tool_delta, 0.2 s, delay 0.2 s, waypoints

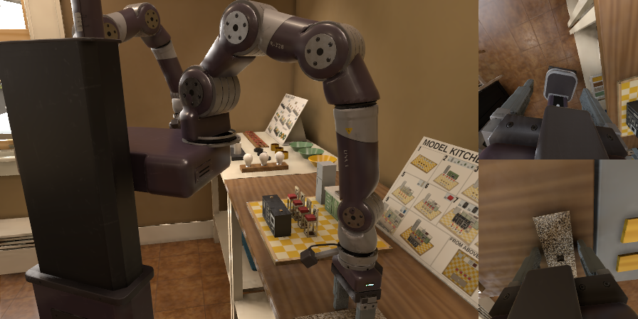R 206 477 543, 0 100 0, 18 0 -98, 74. L -202 330 1206, 0 100 0, 94 0 -34, 94. Base. Camera 493, -1 28 96, 100 2 0

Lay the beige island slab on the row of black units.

R500500502500500500500 L501500500500500500500 B499500499
